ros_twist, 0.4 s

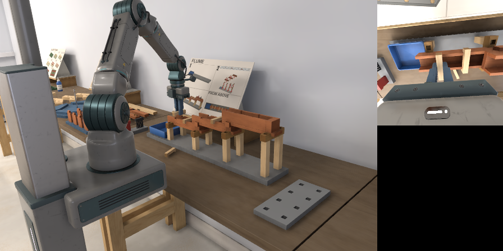R 536 252 153, 0 0 -100, 0 -100 0, 13. Base. Camera -329 -837 548, 61 73 -32, 75 -66 -5

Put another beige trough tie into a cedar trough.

twist: {linear: {x: 0.003, y: -0.001, z: -0.011}, angular: {x: 0.00, y: 0.00, z: 0.00}}
gripper: {position: 0.006}
cmd_vel: {linear: {x: 0.000, y: 0.000}, angular: {z: 0.000}}
